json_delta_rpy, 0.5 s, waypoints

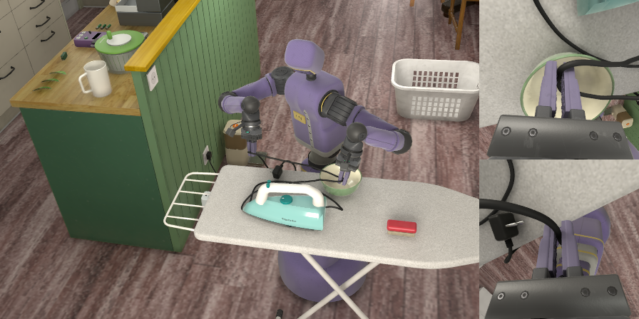R 376 13 954, 26 25 -93, 20 -96 -20, 5. L 281 368 977, 30 -3 -95, 36 -92 14, 5. Camera 1345 1321 2194, -45 -65 -61, -77 63 -9

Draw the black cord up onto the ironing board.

{"right": {"position": {"x": 61.0, "y": 27.8, "z": 5.0}, "rotation": {"roll": 6.1, "pitch": 7.8, "yaw": -37.3}, "grip": 0.07}, "left": {"position": {"x": -0.3, "y": 2.8, "z": -2.0}, "rotation": {"roll": 4.1, "pitch": -0.1, "yaw": -12.3}, "grip": 0.07}}
